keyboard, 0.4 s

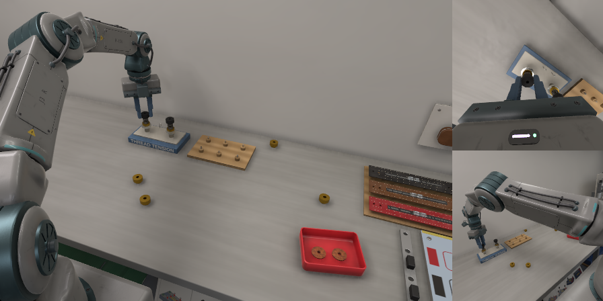R -249 521 920, 0 100 -1, 94 0 34, 24. Base. Camera 1435, 2 58 81, 100 -3 0

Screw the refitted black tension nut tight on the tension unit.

> z11
